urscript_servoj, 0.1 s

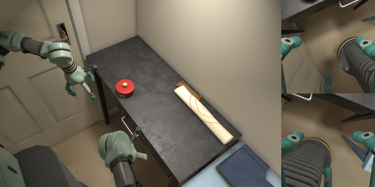R joints 126 31 -114 117 -97 75 -22, 466 -94 941, 23 13 -97, -14 -98 -16, 100, tips 0 -58 147, 50 29 146, -50 29 147. L joints 130 57 -117 115 -101 91 -56, 463 279 962, 20 -11 -97, 12 -98 14, 109, tips 0 63 147, 54 -31 147, -54 -31 147. Torso joints 230. Base. Camera 336 -356 1732, 34 50 -80, 84 -55 2
servoj([2.1933, 0.5351, -1.9967, 2.0339, -1.7000, 1.3065, -0.3817]) # right
rq_move(76) # right
set_thumb([0.000, -0.058, 0.147]) # right
set_index([0.050, 0.029, 0.146]) # right
set_middle([-0.050, 0.029, 0.147]) # right
servoj([2.2703, 0.9907, -2.0347, 2.0006, -1.7575, 1.5947, -0.9763]) # left
rq_move(60) # left
set_thumb([0.000, 0.063, 0.147]) # left
set_index([0.054, -0.031, 0.147]) # left
set_middle([-0.054, -0.031, 0.147]) # left
set_torso([0.230])
set_base([0.000, 0.000, 0.0000])

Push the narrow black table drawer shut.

servoj([2.2289, 0.5788, -2.0091, 2.0101, -1.6417, 1.3365, -0.5023]) # right
rq_move(62) # right
set_thumb([0.000, -0.062, 0.147]) # right
set_index([0.054, 0.031, 0.146]) # right
set_middle([-0.053, 0.031, 0.147]) # right
rq_move(58) # left
set_thumb([0.000, 0.063, 0.146]) # left
set_index([0.054, -0.032, 0.147]) # left
set_middle([-0.055, -0.032, 0.147]) # left
set_base([0.000, 0.000, -0.0001])
